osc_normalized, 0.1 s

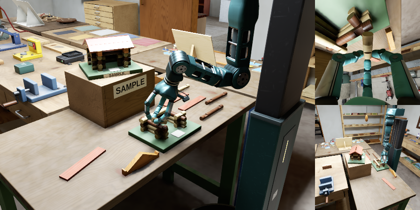R 248 268 116, 15 50 -86, -51 78 36, 18, tips 0 -18 152, 17 10 152, -12 7 150. Base. Camera -420 984 648, 60 -67 -44, -74 -67 1

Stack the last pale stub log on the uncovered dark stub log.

[-0.011, -0.012, -0.017, -0.110, -0.030, 0.181, 0.96, 0.000, 0.000, 0.000, 0.000, 0.000, 0.000, 0.000, 0.000, 0.000, 0.000, 0.000, 0.000]
